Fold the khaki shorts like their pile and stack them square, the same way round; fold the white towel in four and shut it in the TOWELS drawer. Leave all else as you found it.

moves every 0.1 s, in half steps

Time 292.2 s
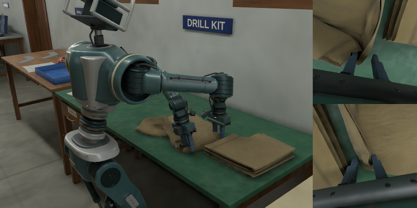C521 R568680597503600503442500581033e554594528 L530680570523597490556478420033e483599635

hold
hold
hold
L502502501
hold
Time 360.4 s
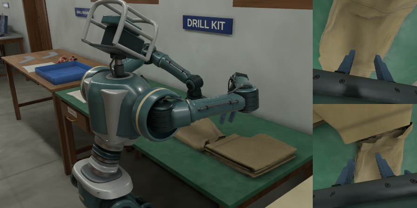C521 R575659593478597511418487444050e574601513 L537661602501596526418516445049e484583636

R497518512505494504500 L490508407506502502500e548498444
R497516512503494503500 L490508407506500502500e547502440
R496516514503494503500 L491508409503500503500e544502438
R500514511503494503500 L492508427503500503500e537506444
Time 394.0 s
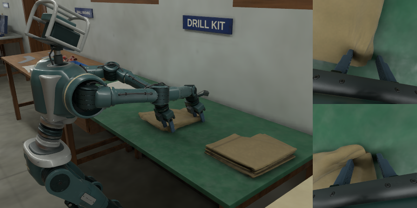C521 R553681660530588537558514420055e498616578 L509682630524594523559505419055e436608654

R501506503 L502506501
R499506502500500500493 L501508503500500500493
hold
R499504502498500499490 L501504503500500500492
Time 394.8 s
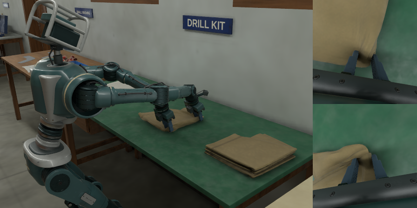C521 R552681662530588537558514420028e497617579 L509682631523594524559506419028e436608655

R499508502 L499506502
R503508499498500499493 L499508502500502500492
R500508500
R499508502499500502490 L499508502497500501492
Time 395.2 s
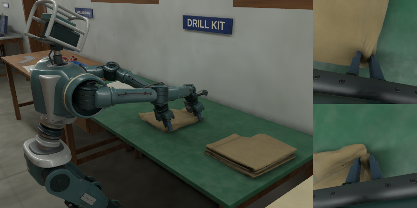C521 R552680662530588537558514420018e497617579 L509682632524594524558506419016e436608656

R499508502499500502490 L498508504
R498510504498500499493 L498508504499500502492
R498510504
R498510506499500502494 L497510503499500502495
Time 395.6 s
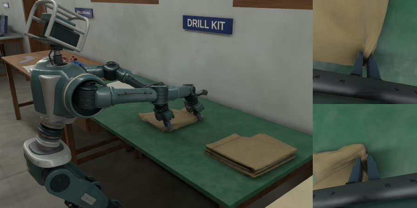C521 R552680662531588537558514420012e497616579 L509682632524594524558506419010e436608656

R496508505499500502494 L497510503500500500495
R497510503497500501494 L498508506
R499510502498500499495 L498510504499500502500
R498510504500500500495
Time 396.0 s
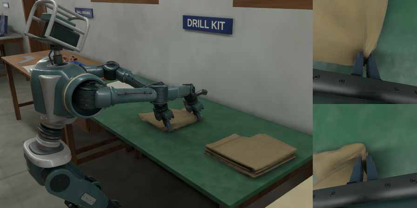C521 R551680663531588537558513420009e497616580 L508682632524594524558505419009e435608657

R499510502499500502495 L497508501
hold
L499510502
hold
hold
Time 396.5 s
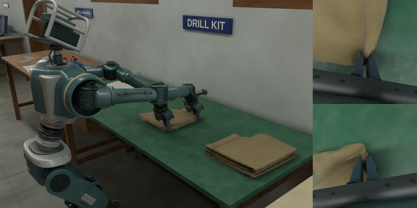C521 R551680663530588537558514420009e497616580 L508682632524594524558505419008e435608657

R500498500496498498500 L499498502497500501500
R500484500494498498500 L500484500494500499500
R503468499493500497500 L500466500493500497500
R503454497490500493500 L501452498491500496500
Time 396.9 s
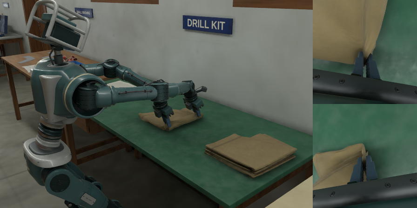C521 R551675662532589533559509420008e497614580 L508677632526595520558501419008e435605660

R503446497488500493500 L502444496491500496500
R503448499490500493500 L502446496492500494500
R503458499492500494500 L502456496493500495500
R501470498495500496500 L501468498494500498500
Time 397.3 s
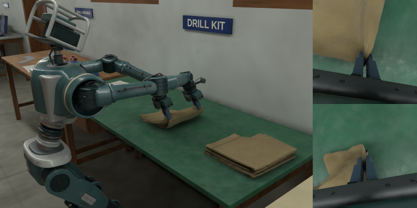C521 R552665662536589527559501419008e497607581 L508666632529595514558494419008e433600665

R501484498 L501484498
R501494498498500499500 Le498490499
hold
hold
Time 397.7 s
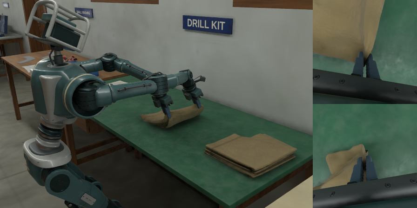C521 R552664662536589526559500419008e497606581 L509665632529595513558493419008e433598665

hold
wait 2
R500490500 L501488498501500498500
R502480501 L501476498
R503474499 L499472497499500497500
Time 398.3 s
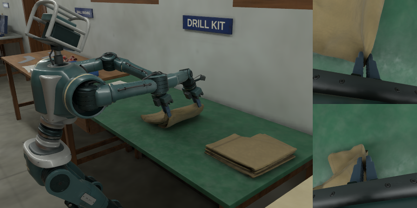C521 R552662662536589526559500419008e497605581 L509662631530595514558493419008e433597665

R501476498503500499500 L499476497499500497500
R500484500 L501484498
R500494500500500500500
hold
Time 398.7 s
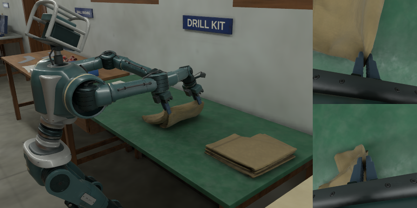C521 R552658662537589527559500419008e497603580 L509659631531594513558492419008e432595666

hold
hold
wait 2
B500498500
B500495500
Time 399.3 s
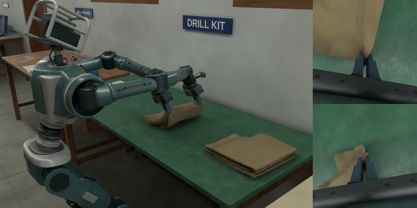C521 R552658662537589527559500419008e497603580 L509659631531594513558492419008e432595665

B500492500
B500489500
B500486500
B500483500
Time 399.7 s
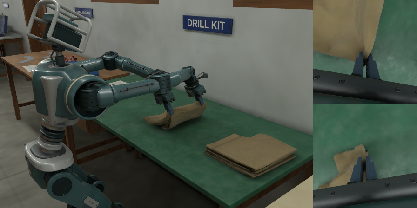C521 R555658657537589527559500419008e500603577 L512659626531594513558492419008e435595662

B500481500
B500479500
R500500500 B500477500
B500474499
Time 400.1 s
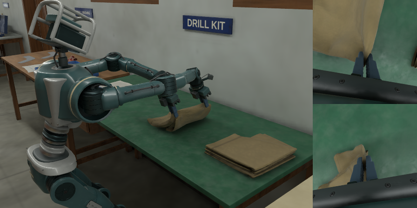C521 R561658649537589527559500419008e505603569 L518659618531594513558492419008e440595654

B500472499
B500470500
B500469500
B500467500
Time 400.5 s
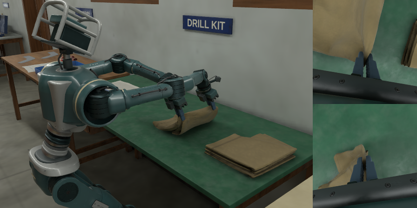C521 R569658638537589527559500419008e513603559 L526659607531594513558492419008e448595644

B500465500
B500464500
B500463500
B500462499
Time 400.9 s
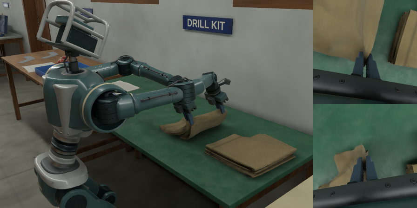C521 R578658625537589527559500419008e522603546 L535659594531594513558492419008e457595631

B500462499
B500461500
B500461500
B500461500
